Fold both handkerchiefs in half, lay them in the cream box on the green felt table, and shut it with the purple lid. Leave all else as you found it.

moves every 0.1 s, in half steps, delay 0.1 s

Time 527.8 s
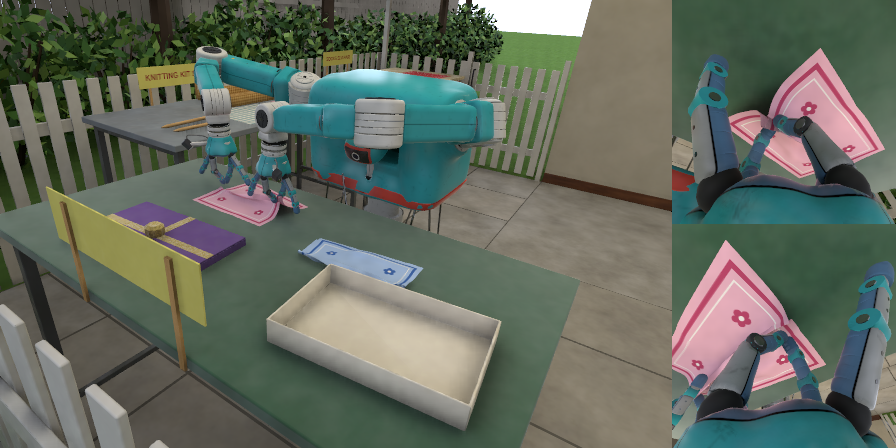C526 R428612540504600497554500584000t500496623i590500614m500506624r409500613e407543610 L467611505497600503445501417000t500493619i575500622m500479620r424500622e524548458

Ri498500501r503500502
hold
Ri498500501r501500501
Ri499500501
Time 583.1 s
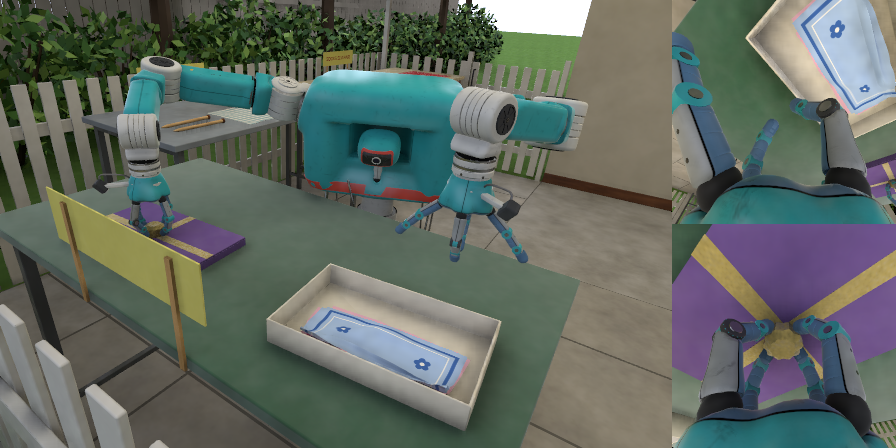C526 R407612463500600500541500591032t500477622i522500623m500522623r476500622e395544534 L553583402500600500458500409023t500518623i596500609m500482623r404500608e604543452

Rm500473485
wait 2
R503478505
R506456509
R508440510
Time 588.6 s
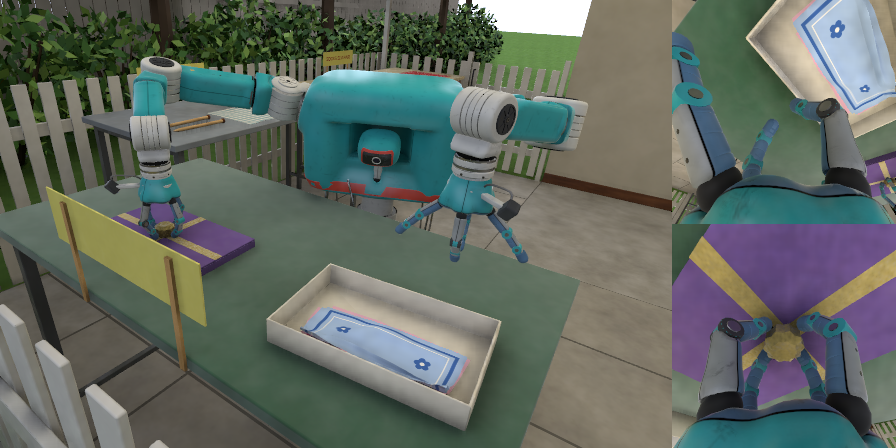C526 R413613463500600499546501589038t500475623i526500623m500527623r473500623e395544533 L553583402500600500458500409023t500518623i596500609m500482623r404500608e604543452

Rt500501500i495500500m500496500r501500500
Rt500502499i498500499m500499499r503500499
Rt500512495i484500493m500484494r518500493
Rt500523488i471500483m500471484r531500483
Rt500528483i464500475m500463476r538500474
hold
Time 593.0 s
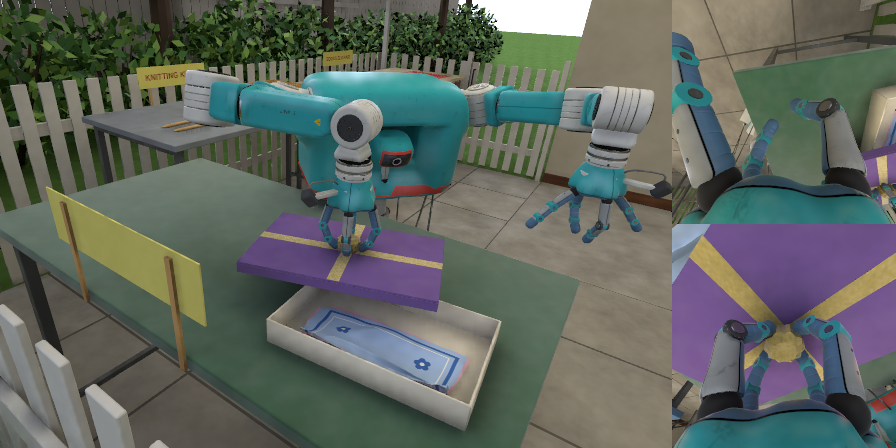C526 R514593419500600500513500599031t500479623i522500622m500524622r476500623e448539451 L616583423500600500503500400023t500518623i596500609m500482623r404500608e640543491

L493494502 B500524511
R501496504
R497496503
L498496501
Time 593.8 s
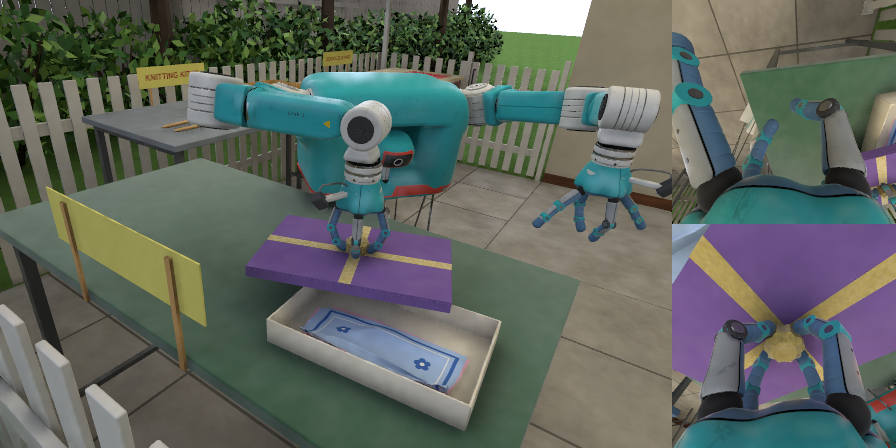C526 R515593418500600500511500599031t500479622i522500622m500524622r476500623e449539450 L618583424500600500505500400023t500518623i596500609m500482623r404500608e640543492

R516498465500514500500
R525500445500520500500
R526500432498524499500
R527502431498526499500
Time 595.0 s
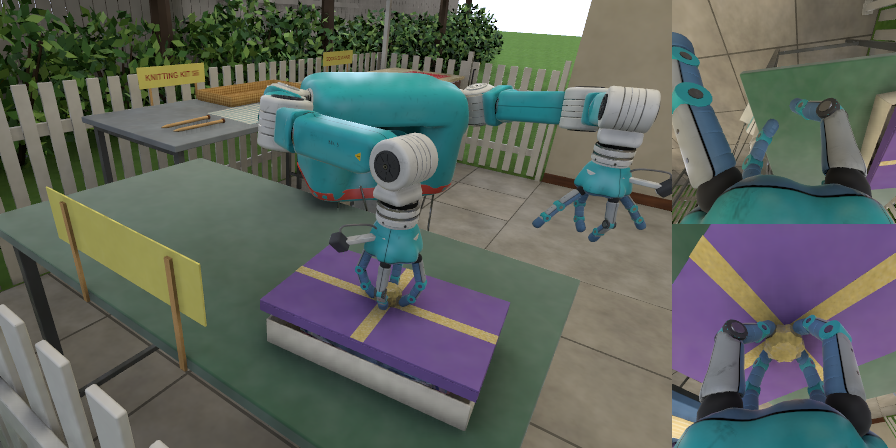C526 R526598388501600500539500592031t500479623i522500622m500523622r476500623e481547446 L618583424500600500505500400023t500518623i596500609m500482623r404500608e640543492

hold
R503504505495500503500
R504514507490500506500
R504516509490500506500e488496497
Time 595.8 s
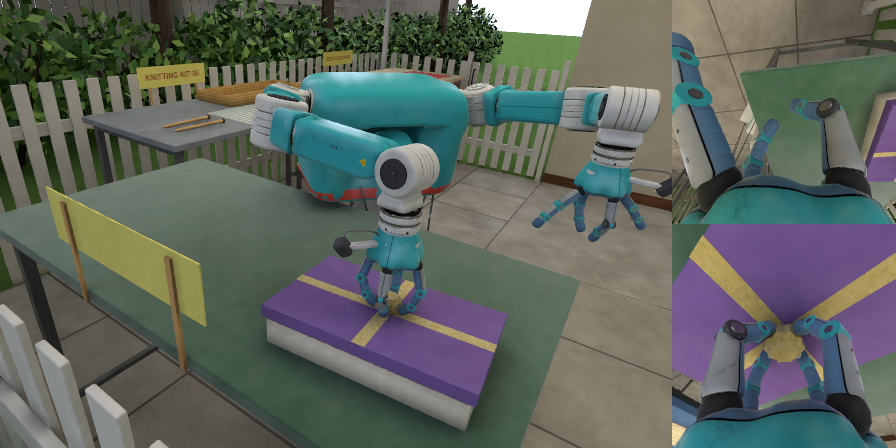C526 R526602388497600493539507592031t500479623i522500622m500523622r476500623e478547445 L617583424500600500505500400023t500518623i596500609m500482623r404500608e640543492

R497510497507500496500
R499512498507500496500
R499512498507500496500
R498506499
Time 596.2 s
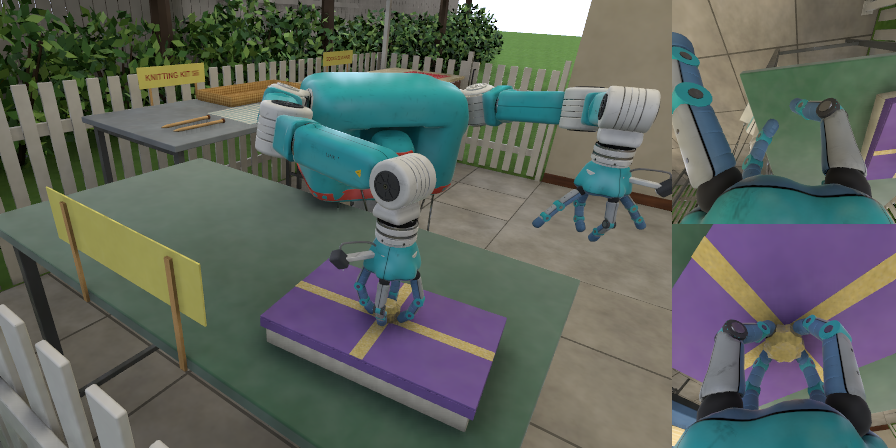C526 R526606388500600499539501592031t500478623i522500622m500523622r476500623e481550445 L618583424500600500505500400023t500518623i596500609m500482623r404500608e640543492

R498502501
hold
hold
hold
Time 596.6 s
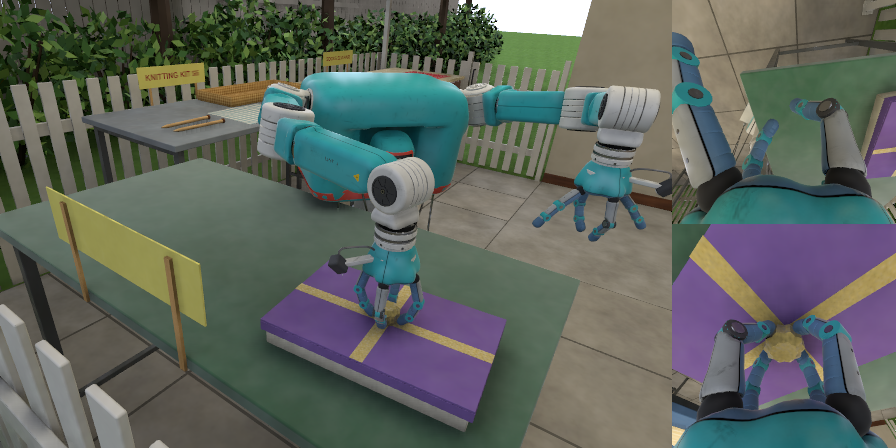C526 R526606388501600499539500592031t500479622i522500622m500523622r476500623e481550445 L618583424500600500505500400023t500518623i596500609m500482623r404500608e640543492

Rt500514494i481500491m499480491r521500491
Rt500501500i499500500m500499500r501500500
Rt500499500i501500500m500501500r499500500
Rt500498500i502500500m500502500r498500500
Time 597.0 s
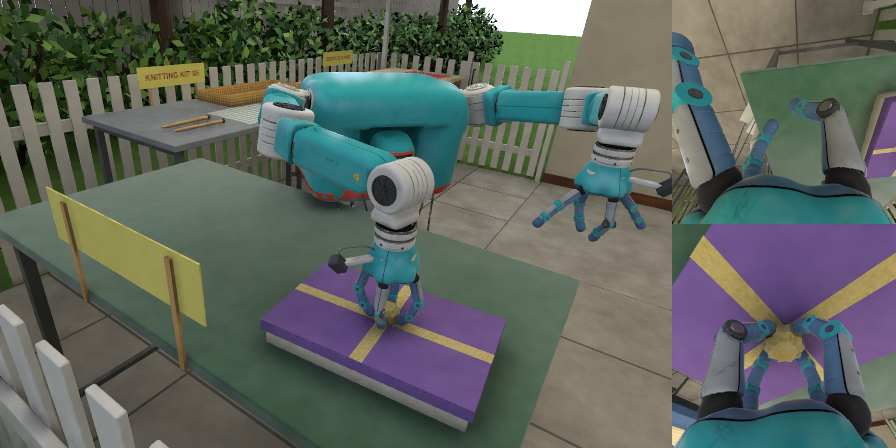C526 R526606388501600499539500592035t500477623i524500623m500525623r475500623e481550445 L618583424500600500505500400023t500518623i596500609m500482623r404500608e640543492

Rt500497500i503500500m500503500r497500500
Rt500491500i508500500m500507500r492500500
Rt500488500i511500500m500511500r489500500
Rt500488499i512500500m500512500r489500500
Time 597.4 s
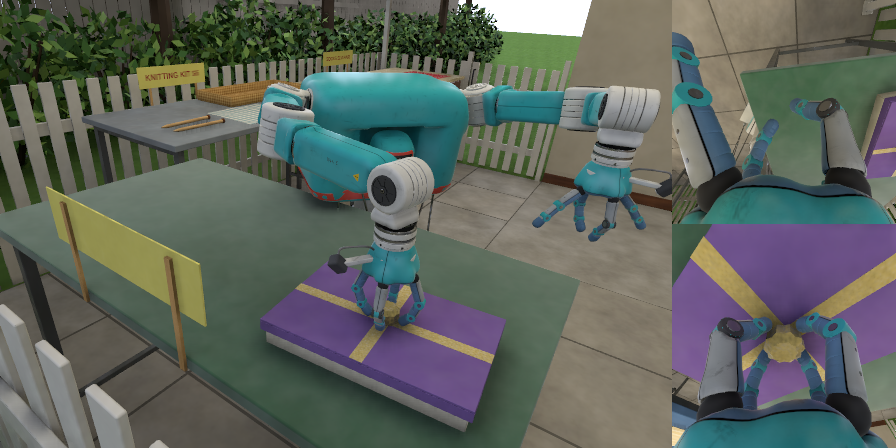C526 R526606388501600499539501592048t500469623i530500622m500531622r469500623e481550445 L618583424500600500505500400023t500518623i596500609m500482623r404500608e640543492

Rt500492499i510500500m500510500r491500500
Rt500499500i508500500m500508500r493500500
Rt500502501i505500501m500505501
Rt500503501r498500501
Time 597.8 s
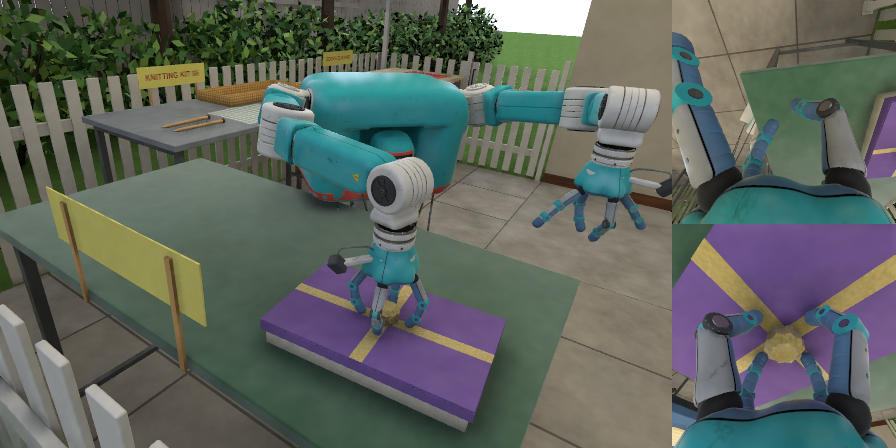C526 R526606387501600499539500592063t500463623i539500622m500540622r461500623e481550445 L618583424500600500505500400023t500518623i596500609m500482623r404500608e640543492

Ri501500501m500501501r501500500
R501500502i500500501m500500501r505500500
Ri499500501m500499501
R501488502i498500501m500498501r504500500
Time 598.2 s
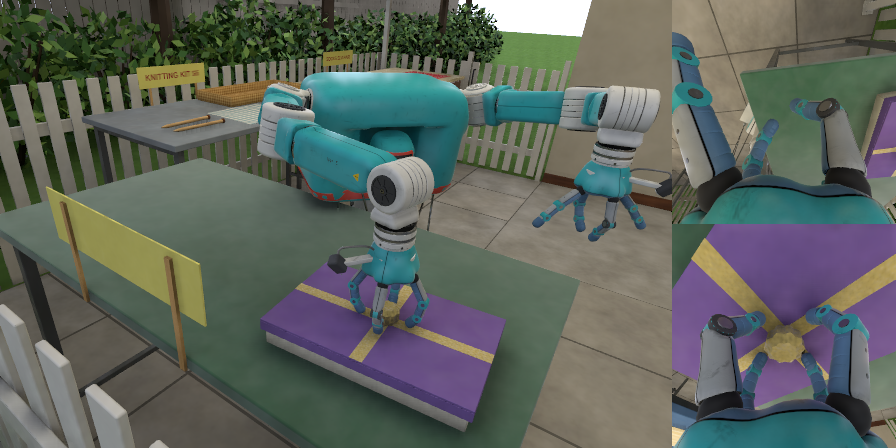C526 R526606388501600499539500592061t500465623i539500623m500540623r463500623e481550445 L618583424500600500505500400023t500518623i596500609m500482623r404500608e640543492

R501468502i497500500
R501448504i497500500m500496500
R499436510i497500499m500496499
R497438528
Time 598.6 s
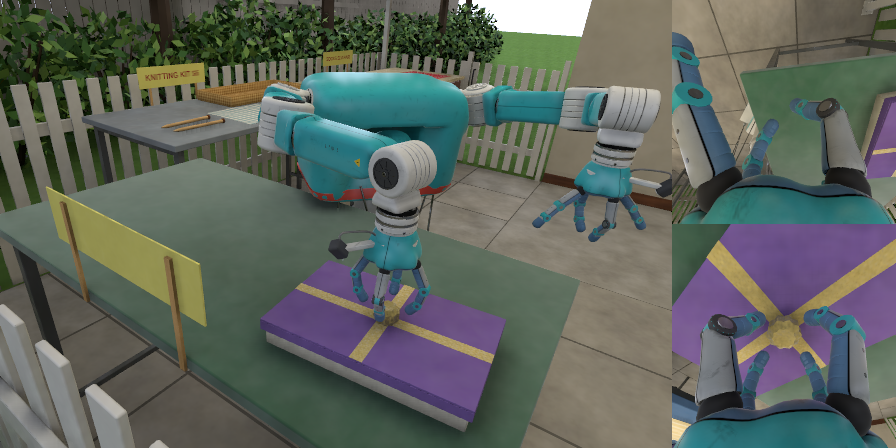C526 R526597388501600499539501592058t500465623i536500624m500537624r465500623e480546446 L618583424500600500505500400023t500518623i596500609m500482623r404500608e640543492

R491446556e435462503
R485452579m500499500e417460507
R483456595e418464511
R485460597e427468516
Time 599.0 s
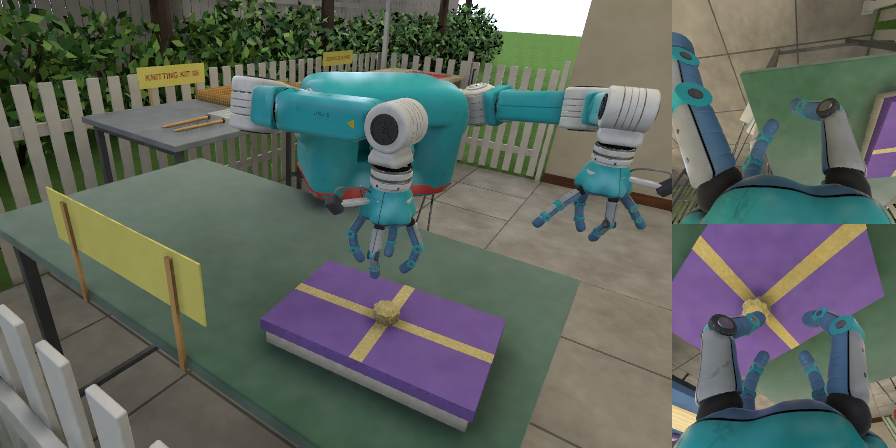C526 R523586404501600499539501592056t500465623i535500623m500535623r465500623e464537447 L617583424500600500505500400023t500518623i596500609m500482623r404500608e640543492

R485460595
R488466584
R492474562
R494484538
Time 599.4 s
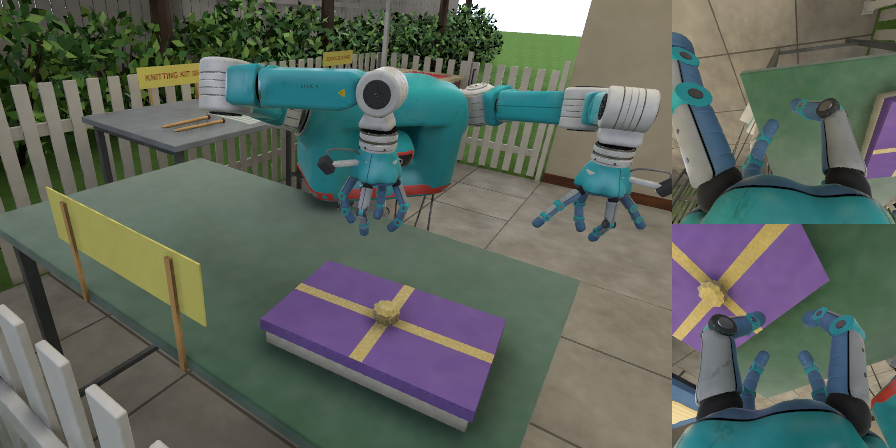C526 R520579421501600499539501592056t500465623i535500623m500535623r465500623e453532450 L618583424500600500505500400023t500518623i596500609m500482623r404500608e640543492

R498492516
hold
hold
hold
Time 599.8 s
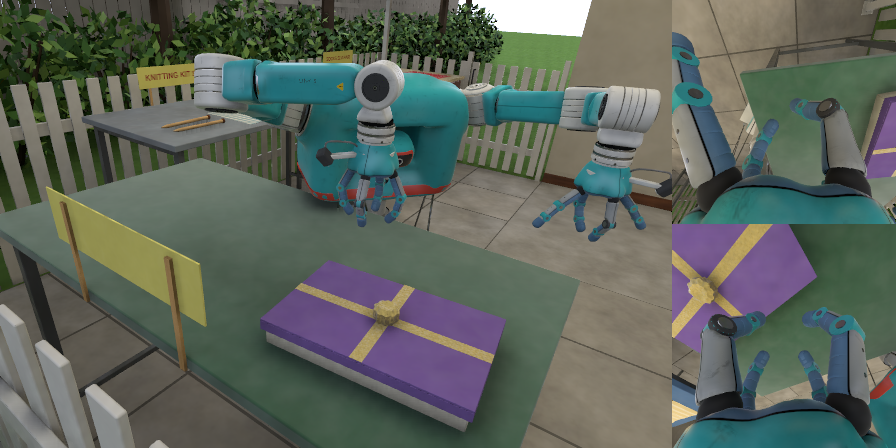C526 R520579423501600499539500592056t500465623i535500623m500535623r465500623e452532451 L618583424500600500505500400023t500518623i596500609m500482623r404500608e640543492

hold
hold
R499500502
hold
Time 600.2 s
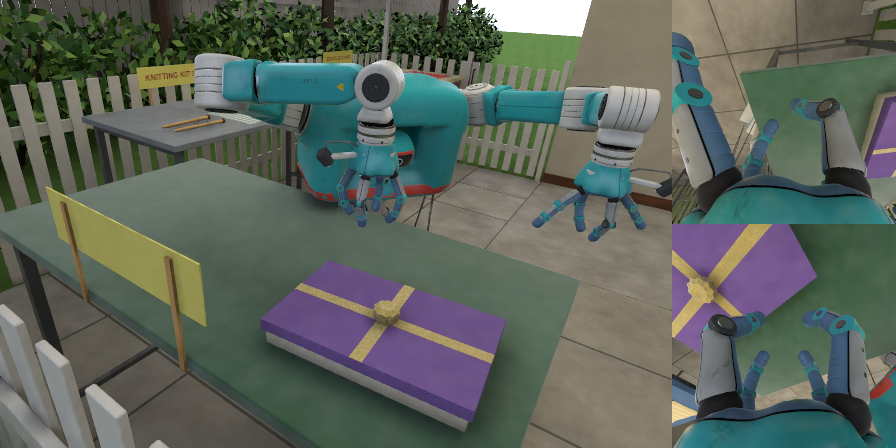C526 R520579423501600500539500592056t500465623i535500623m500535623r465500623e452532451 L618583424500600500505500400023t500518623i596500609m500482623r404500608e640543492

hold
hold
hold
hold
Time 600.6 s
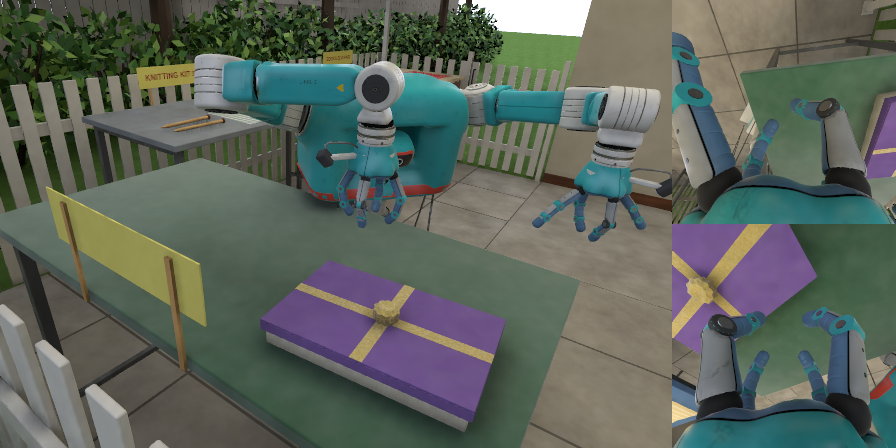C526 R520579423501600500539500592056t500465623i535500623m500535623r465500623e452532451 L618583424500600500505500400023t500518623i596500609m500482623r404500608e640543492

hold
hold
hold
hold
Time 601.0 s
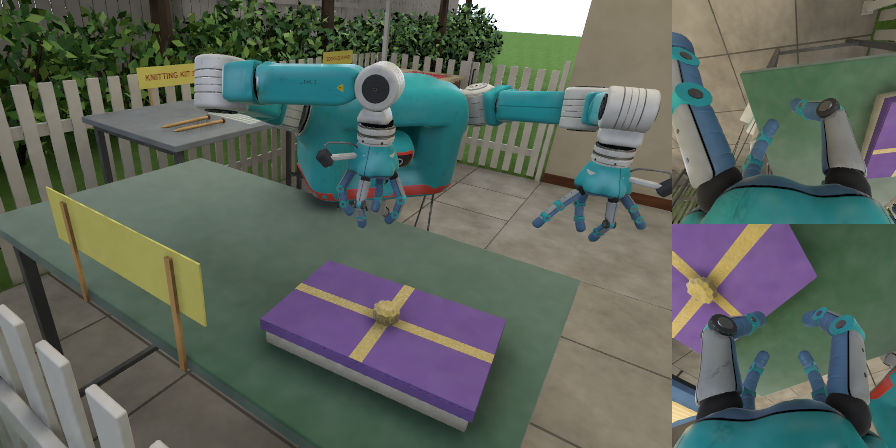C526 R520579423501600499539500592056t500465623i535500623m500535623r465500623e452532451 L618583424500600500505500400023t500518623i596500609m500482623r404500608e640543492

hold
hold
hold
hold
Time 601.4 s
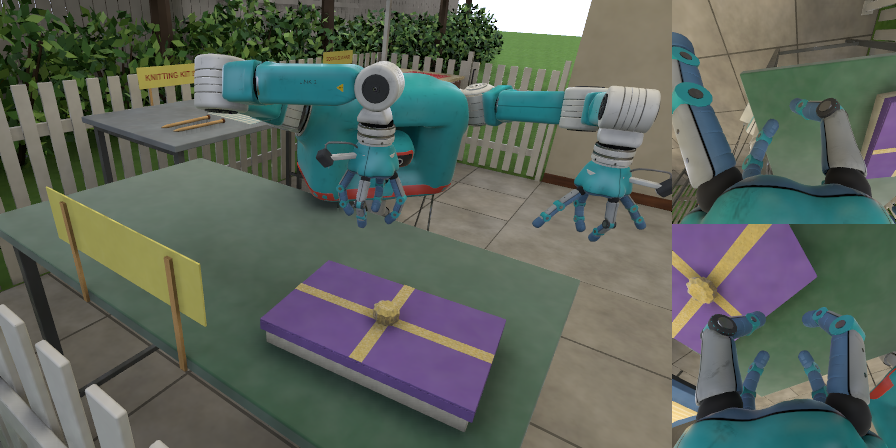C526 R520579423501600499539500592056t500465623i535500623m500535623r465500623e452532451 L618583424500600500505500400023t500518623i596500609m500482623r404500608e640543492

hold
hold
hold
hold
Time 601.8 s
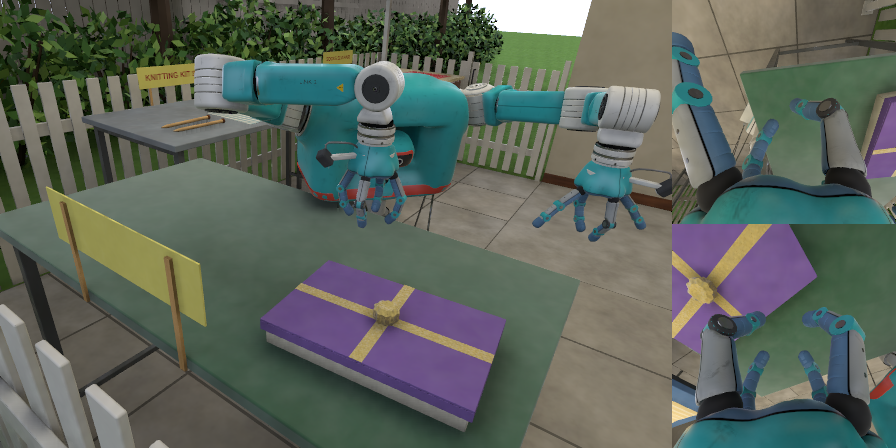C526 R520579423501600499539500592056t500465623i535500623m500535623r465500623e452532451 L618583424500600500505500400023t500518623i596500609m500482623r404500608e640543492

done
